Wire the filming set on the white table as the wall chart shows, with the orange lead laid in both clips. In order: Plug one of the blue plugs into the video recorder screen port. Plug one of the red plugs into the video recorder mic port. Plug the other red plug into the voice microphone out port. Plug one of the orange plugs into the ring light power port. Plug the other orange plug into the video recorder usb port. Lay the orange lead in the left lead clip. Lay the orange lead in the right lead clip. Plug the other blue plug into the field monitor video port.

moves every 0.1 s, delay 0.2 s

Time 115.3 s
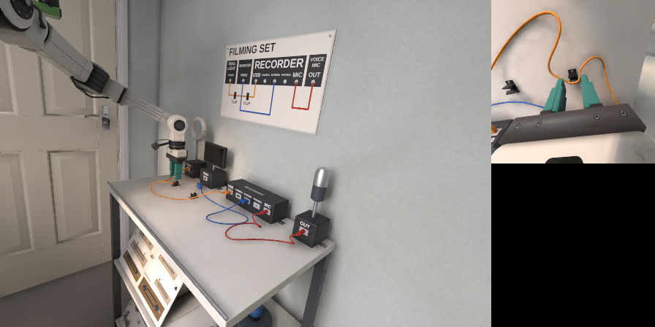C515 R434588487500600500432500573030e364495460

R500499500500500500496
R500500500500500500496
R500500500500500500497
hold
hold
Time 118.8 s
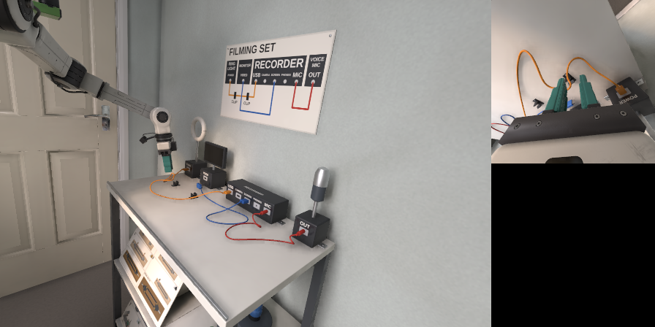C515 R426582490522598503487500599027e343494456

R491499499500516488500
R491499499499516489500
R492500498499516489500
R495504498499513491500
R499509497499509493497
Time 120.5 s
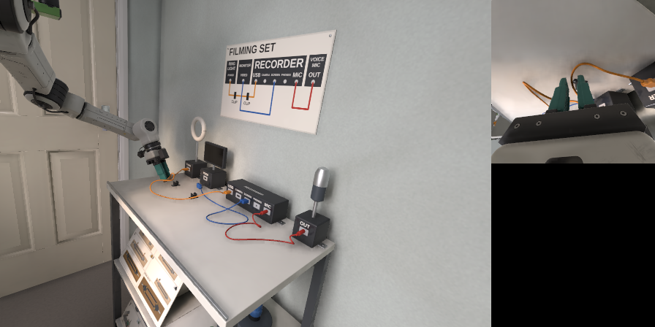C515 R425591488545588487526500597020e338511446

R500500499500500500496
hold
R500499500500500500497
R500499500
R500499500500500500497
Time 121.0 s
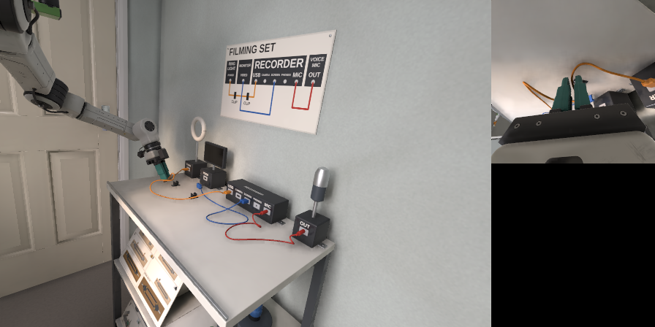C515 R425591487545588487526500597007e338511446

hold
hold
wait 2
R503498498502505505505
R507497496503510509500
R510496495504512511500
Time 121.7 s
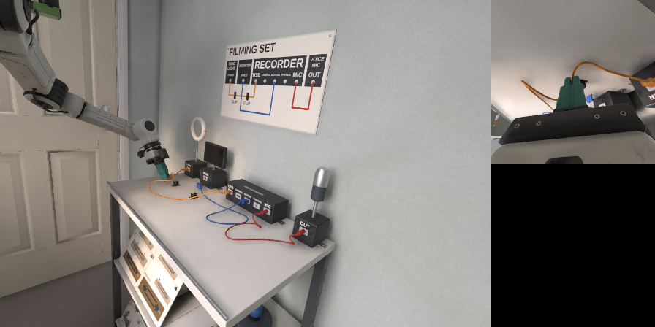C515 R425591487543589487529500596004e339510447

R509497496505512511500
R511497495505512511500
R512498495505512510500
R514500494505513510500
R515502494506513509500e530485513
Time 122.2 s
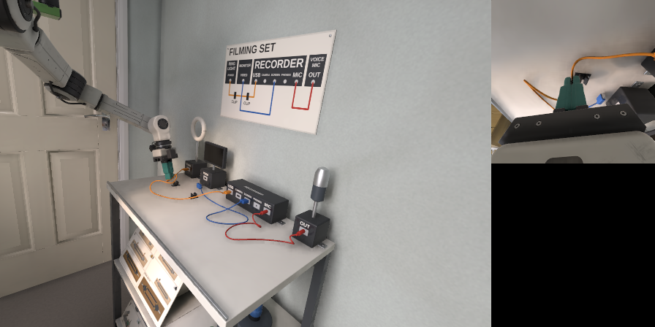C515 R431589485522597488549500587004e350501456

R516502494506513509500e531487511
R515501496506513508500e531489509
R515502495506512507500e528492506
R513502496506511506500
R510501496504507504500
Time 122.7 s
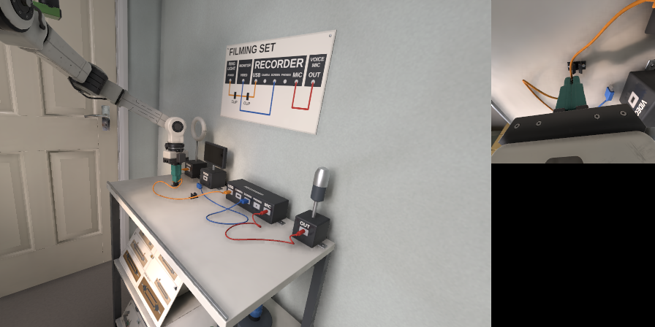C515 R438590482505600496568500573004e366495461

R505500498503504503500
R502499499
hold
hold
R500500500
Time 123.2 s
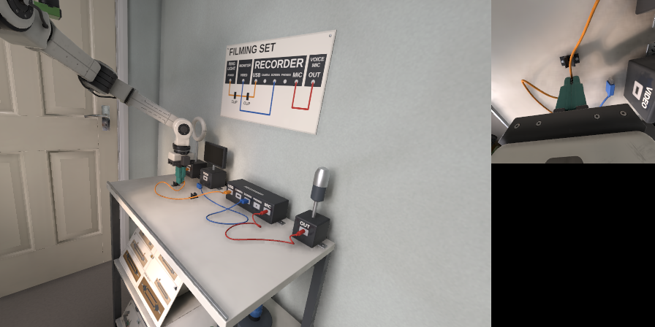C515 R441591481500600500573500568004e371494461

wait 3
R497501503
R494504505
R495507505
R497508503
R499508501
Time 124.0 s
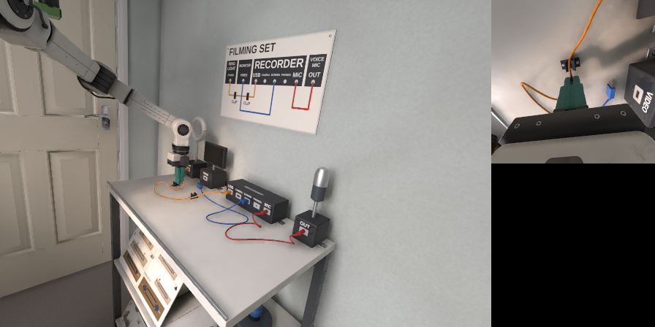C515 R440592483500600500573500568004e370495461

R499508500
R500507500
R500506500
hold
hold
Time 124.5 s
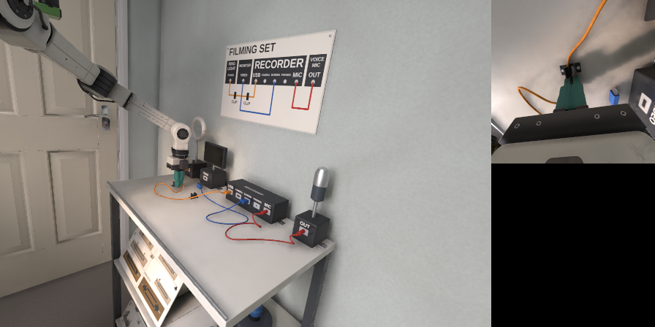C515 R440596483500600500573500568004e371497460

R500501500
R500499500499500499527
hold
hold
hold
hold
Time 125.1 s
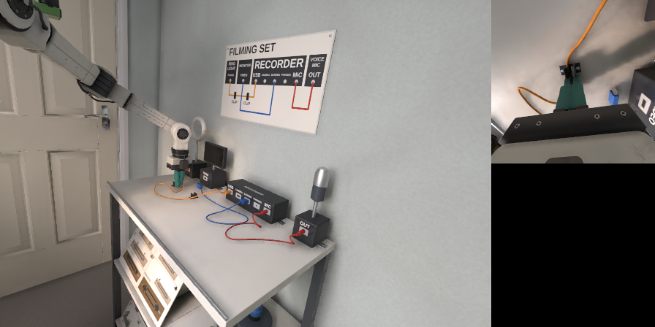C515 R440596483500600500573500568011e371498460

hold
hold
hold
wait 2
R500485499
R500471499500500500496e492480506
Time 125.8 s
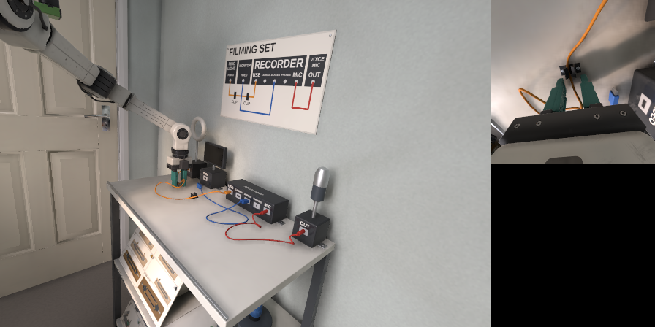C515 R440596483500600499573500568031e371498460

R499465500501499500500e491476507
R500470496500498501500e493480505
R501480489500492501500e495487503
R501490483500487500496e497493502
R500497479500484500500
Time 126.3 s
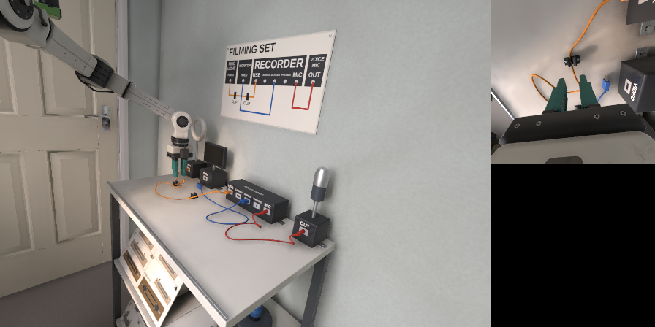C515 R440582481500600500570500572027e367488463

R501498479499482500496
R501499486499476500500
R500500495500469500500
R500500500500459500500e499503499
R500500500500450500500
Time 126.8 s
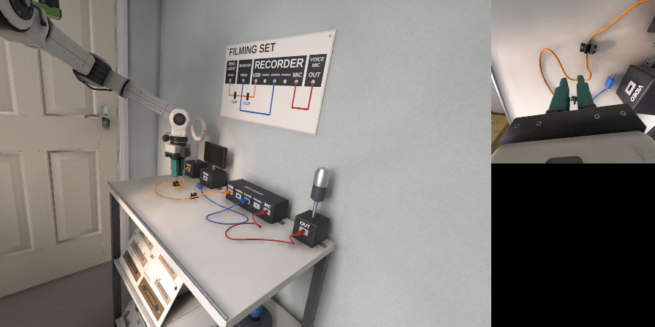C515 R440581473500600500536500593019e365489462

R500499500500445500500e499504499
R500500499499444500500
R500499500499444500500
R500500500500444500500e498506498
R500500500500444501500
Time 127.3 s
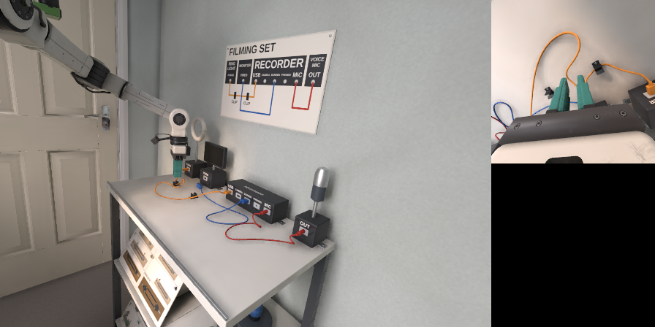C515 R440581473501600500443501582019e364492461

R500500499500445501500
R500500499500445500500e497508497
R500499500500444500500
R500500500500444500500e497508497
R500500500500444500500
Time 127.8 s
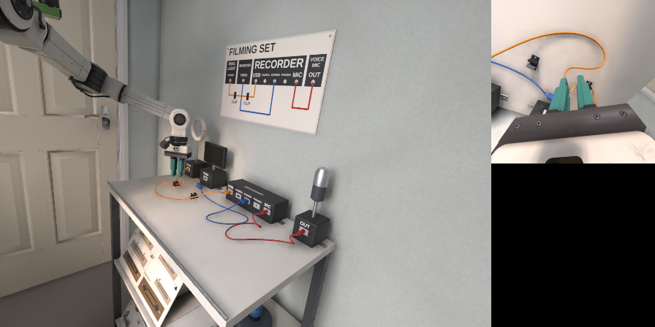C515 R440581473500600500400500495019e363496460

R500500500500444500500e497509496
R500499500500444500500
R500499500500445500500e498510496
R500500499500446500500
R500500500500453500500
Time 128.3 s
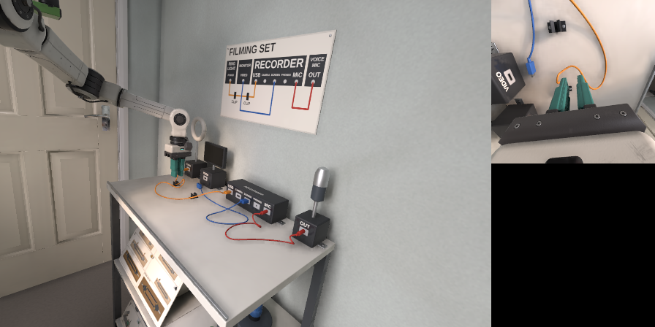C515 R440581473500600500451500413019e361501458

R500500496500464499500e496507496
R503499477500480493500
R505500457500493487500
R506505450500499485500e468538471
R506509456500500487500e474549461
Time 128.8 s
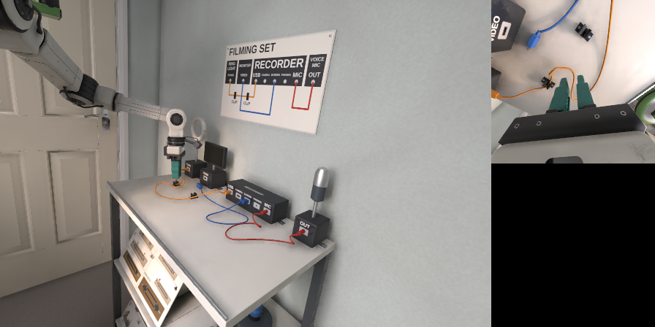C515 R441581464510600500503500400019e354508453

R505508470500500491500e484541465
R502504484500500495500e491524478
R501502494500500498500
hold
hold
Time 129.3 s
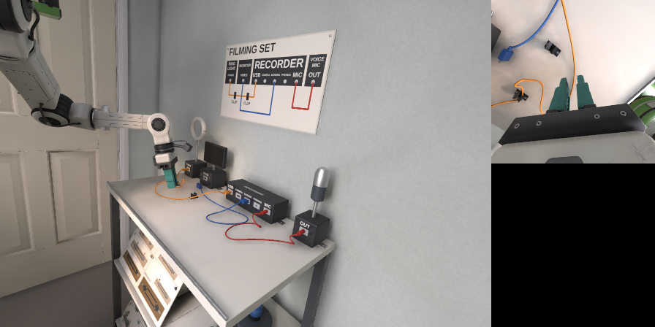C515 R443584450524597500503500400019e346525440

hold
hold
R506508499500505503500e513506500
R513517498501510507500e527510500
R515521497501511508500
R512519499500509506500
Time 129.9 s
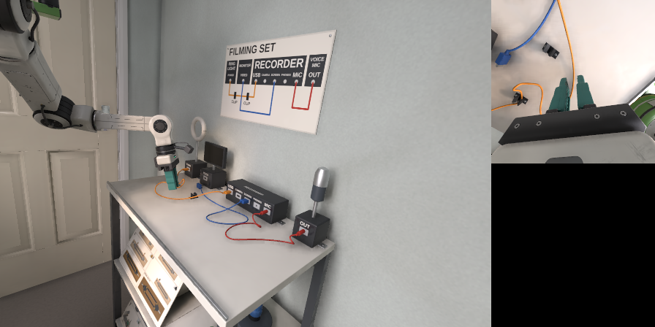C515 R446588450520598499496500400019e352527440

R506516500500505503500
R503513500
R500507500
hold
hold
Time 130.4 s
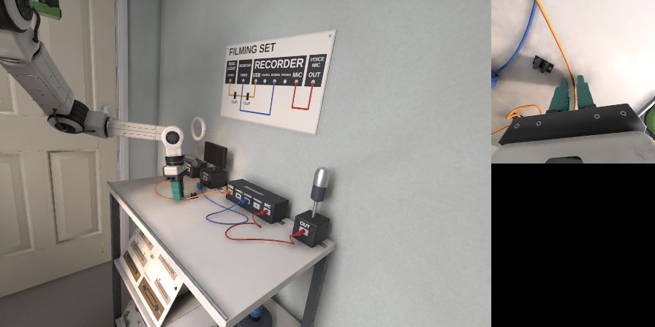C515 R449595450514599498488500401019e359528440

R500500499500500500496
hold
hold
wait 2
R500499500500500500496
hold
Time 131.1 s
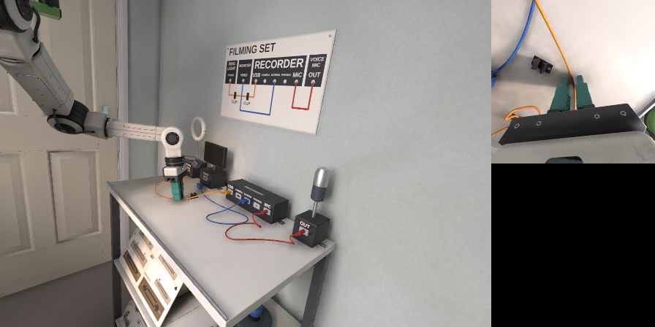C515 R449596450514599498488500401015e359528440

R500499500500500500497
R500500500
R500500500500500500497
hold
hold
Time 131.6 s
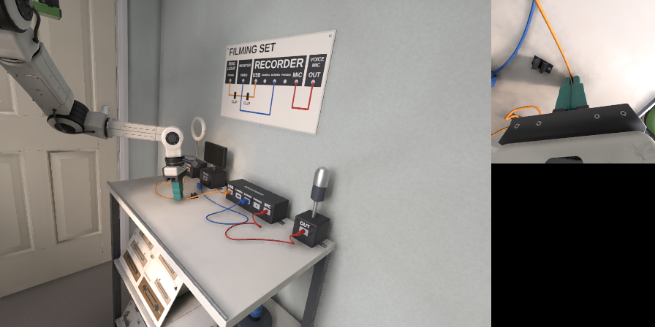C515 R449596450514599498488500401004e359528440

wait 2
R500489501500501500505
R501480503500503501500
R503483507501509502500
R504493512501514503500e511485515
R505499515501517503500e514484515
